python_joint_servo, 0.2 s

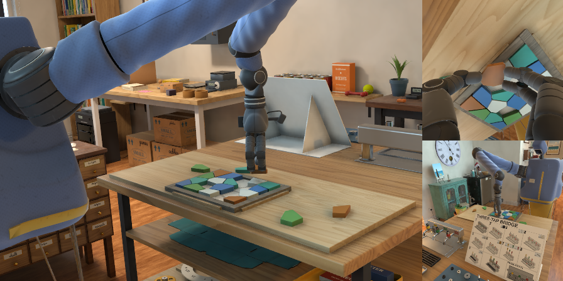R joints 120 34 -126 118 -64 14 -57, 674 -176 905, -1 -1 -100, -69 -72 1, 39, tips 0 -32 159, 15 30 160, -15 30 160. Torso joints 617. Camera -273 -1321 1341, 55 80 -23, 81 -58 -6
arm.servo_j([2.090, 0.588, -2.194, 2.058, -1.115, 0.236, -0.992])
arm.gripper.move(0.039)
arm.move_thumb(0.000, -0.032, 0.159)
arm.move_index(0.015, 0.030, 0.160)
arm.move_middle(-0.015, 0.030, 0.160)
torso.move(0.617)

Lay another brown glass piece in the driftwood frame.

arm.servo_j([2.100, 0.627, -2.187, 2.128, -1.129, 0.212, -1.340])
arm.gripper.move(0.024)
arm.move_thumb(0.000, -0.025, 0.156)
arm.move_index(0.015, 0.025, 0.158)
arm.move_middle(-0.015, 0.024, 0.158)
